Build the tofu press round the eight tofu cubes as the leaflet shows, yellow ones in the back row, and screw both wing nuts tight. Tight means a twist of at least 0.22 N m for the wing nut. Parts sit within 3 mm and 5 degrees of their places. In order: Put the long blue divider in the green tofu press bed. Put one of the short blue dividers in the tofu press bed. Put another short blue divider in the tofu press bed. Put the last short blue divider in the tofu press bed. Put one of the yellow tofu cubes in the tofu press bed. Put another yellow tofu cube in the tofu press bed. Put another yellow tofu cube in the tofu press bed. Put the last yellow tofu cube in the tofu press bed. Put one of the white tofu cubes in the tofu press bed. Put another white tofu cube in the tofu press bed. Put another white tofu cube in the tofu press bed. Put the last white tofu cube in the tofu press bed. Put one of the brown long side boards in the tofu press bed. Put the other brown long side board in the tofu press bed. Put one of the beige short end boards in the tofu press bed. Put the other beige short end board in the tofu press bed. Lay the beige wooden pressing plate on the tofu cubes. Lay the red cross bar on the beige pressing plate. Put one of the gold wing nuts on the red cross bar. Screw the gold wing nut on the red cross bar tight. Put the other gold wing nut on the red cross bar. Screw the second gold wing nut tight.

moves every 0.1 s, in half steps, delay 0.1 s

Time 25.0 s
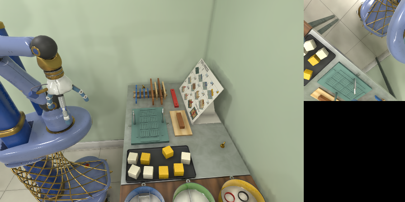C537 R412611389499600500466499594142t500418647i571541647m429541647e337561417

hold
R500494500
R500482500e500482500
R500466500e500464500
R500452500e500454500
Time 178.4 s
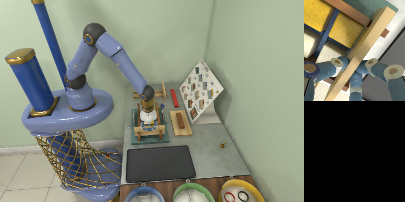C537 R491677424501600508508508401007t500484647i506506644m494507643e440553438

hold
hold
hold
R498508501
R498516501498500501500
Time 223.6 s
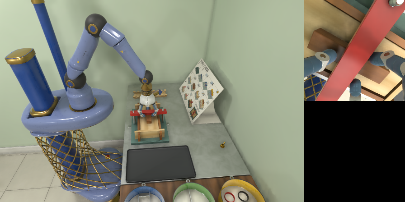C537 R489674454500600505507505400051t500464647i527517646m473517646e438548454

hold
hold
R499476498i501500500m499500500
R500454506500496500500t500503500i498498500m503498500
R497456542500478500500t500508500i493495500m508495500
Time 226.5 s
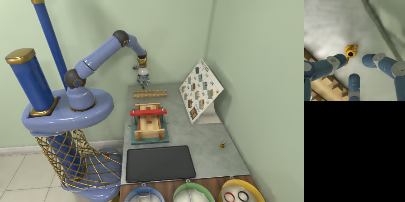C537 R478691566502600497588500547027t500478647i518511647m481511647e452579507

hold
hold
R485490498501504502500
R468482498501508502500
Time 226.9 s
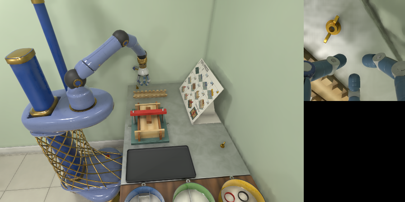C537 R478691565502600498588500547027t500478647i518511647m481511647e452579507

R456478497502512501500
R452486498503514503500
R468504498
R488520501
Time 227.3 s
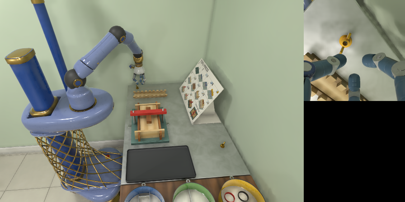C537 R470688565500600499591500541027t500478647i518511647m481511647e448573506

R498520501
hold
hold
hold
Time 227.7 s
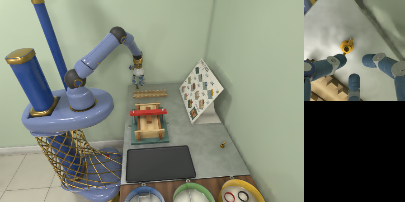C537 R469691565499600500592501540027t500478647i518511647m481511647e449574507

R485484500498496499500
R473474501495490497500
R475492500
R486520502498496501500
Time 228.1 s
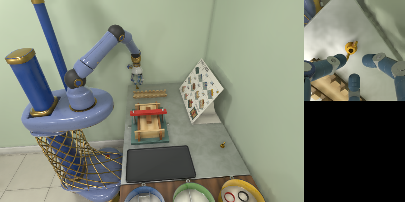C537 R465687565501600499590500544027t500478647i518511647m481511647e447572507

R496524501498498501500
hold
hold
hold
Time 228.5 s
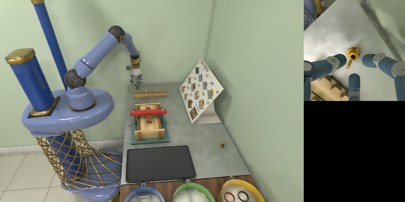C537 R464691565500600498589501545027t500478647i518511647m481511647e447574508

R500514500500500500500
R500530500
R500538500500500500500
R500532500
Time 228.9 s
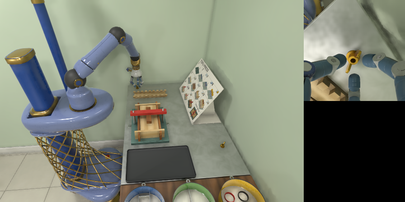C537 R464695565500600498589501545027t500478647i518511647m481511647e447575509

R500520500
hold
hold
Rt500503500i498498500m503499500
Rt500506500i496497500m505497500
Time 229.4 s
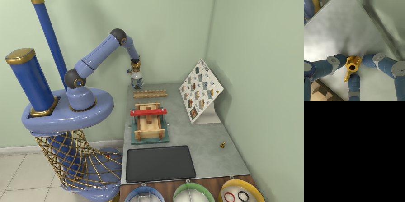C537 R464699565500600499589501545027t500478647i518511647m481511647e448578511

hold
Rt500506500i495498500m505497500
Rt500506500i495498500m505497500
Rt500501500i495497500m505497500
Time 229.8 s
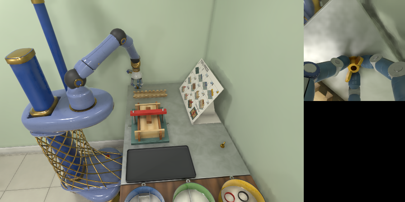C537 R464698565500600498589501545017t500484647i515508647m486508647e448578511

Ri495496499m500499499
Ri495496499
Rt500504499i498498499m503498499
Rt500510496i492495496m511494496
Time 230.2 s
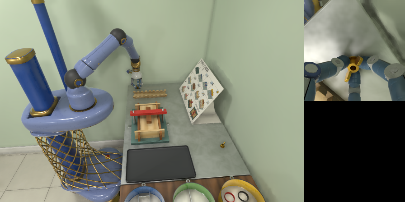C537 R464698565500600499589501545014t500483648i511507647m487508647e448578511

Rt500515493i486492491m518490491
Rm516490491
hold
Rm515489491
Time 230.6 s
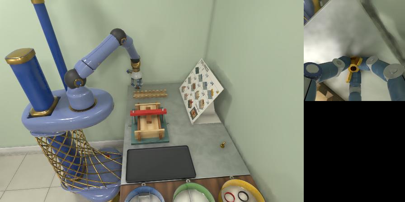C537 R464698565500600498589501545011t500486647i510507647m489508647e448578511

hold
hold
R499476498
R500452492
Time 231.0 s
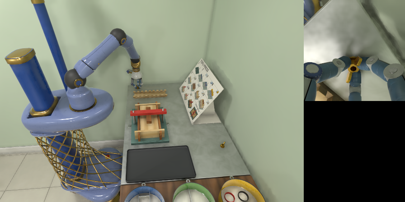C537 R464698565500600498589501545010t500486647i510506647m489508647e448578511

R501446458500498500500
R503454425500496500500
R503460402500496500500t500514493i484491490m516487489
R503464396500496500500t500516492i482491489m518486488e496444422
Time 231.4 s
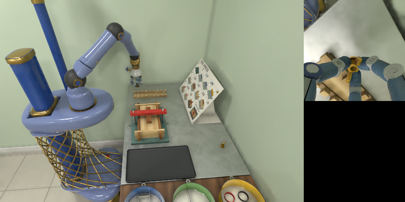C537 R465688555501600499589500547010t500486647i510506647m489508647e446568503

R502468392499496502500t500517491i481490487m519485486
R502468392499496502500i482490488
R502468392498496501500
R502468392498494501500
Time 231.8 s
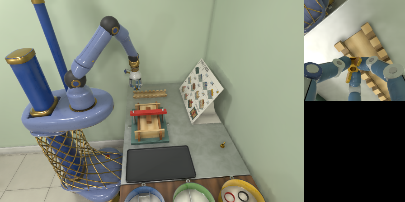C537 R465681533500600500587500549010t500486647i510506647m489507647e444557487

R502468392
R502468392499496502500
R502468392499496502500
R504468391498494501500
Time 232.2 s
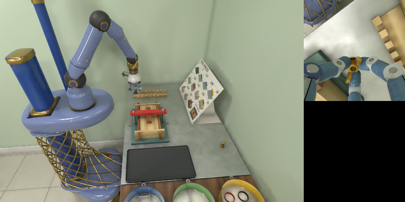C537 R465674510500600500586500552010t500486647i510506647m489507647e437548472

R504468391498494501500
R502468392
R502468392500496500500
R502468392500496500500
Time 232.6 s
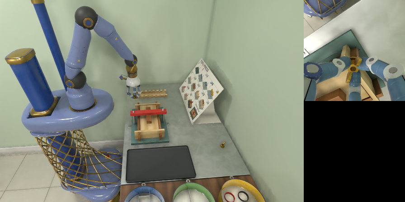C537 R466668488500600500584500555010t500486647i510506647m489507647e427541460

R502468392498496501500
R503468394498496501500
R503470396498494501500i481491488
R504476404
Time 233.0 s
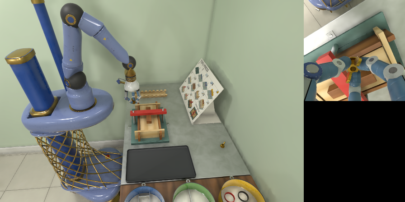C537 R466662469500600501582500557010t500486647i510506647m489507647e415537454

R502502437
R501526473498498501500e523510471
R500526494
Rm518484486
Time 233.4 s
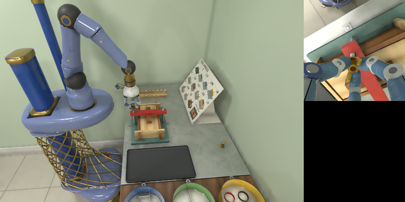C537 R467662455499600501581500559010t500486647i510506647m489507647e414538450

hold
hold
hold
R500504500
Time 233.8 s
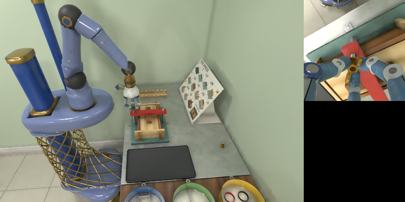C537 R467663455500600500581500559010t500486647i509506646m488507647e415538449

R498508501501500498500
R498512499
R499510498
R500510500
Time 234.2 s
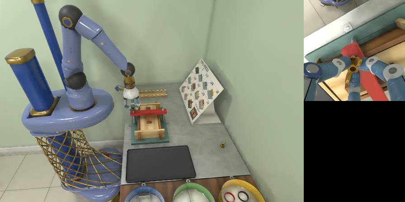C537 R466665455501600501581499559010t500486647i509506646m488507647e415538448

R501508502
R500508500
R500508500
R500510500t499516492i483491489m520485486
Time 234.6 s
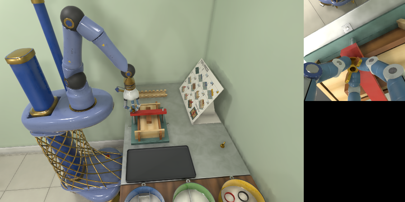C537 R466667455501600501581499559010t500486647i509507646m488507647e417539447

R500510500
R500506500
R500500500
hold
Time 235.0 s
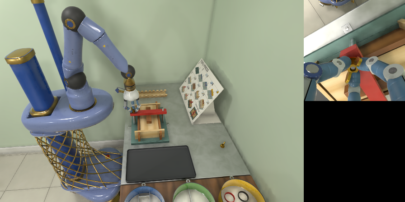C537 R466668455501600501581499559010t500486647i509506646m488507647e418539447

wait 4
Rt499511495i489494494m513490492
Rt500503499i497499499m503497499
Rt500499500i501500500m499500500
Rt500499500i501501500m499501500
Rt500498499i502501499m498501499
Rt500498499i502501499m498501499
Rt500493499i507504499m493503499
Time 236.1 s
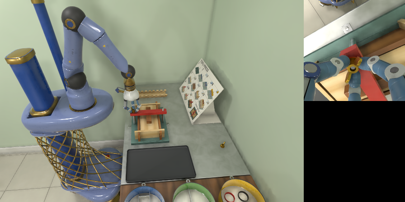C537 R466668455501600501581499559015t500483647i511508647m487508647e418539447

Rt500489499i511506500m488506499
Rt500485500i515508501m486508500
Ri513506501
hold
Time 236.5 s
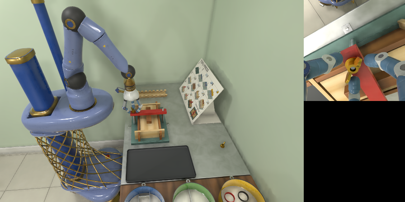C537 R466668455501600501581499559040t500471646i523514647m475514646e418539447

Rt500498500
R502498501m499500500
R512492505
R516488512499500502500
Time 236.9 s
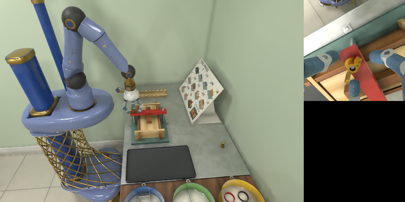C537 R467668455501600501581499559050t500467647i529516647m471517647e418539447

R509492525
R503498534499500502500
R510500537
R525500531
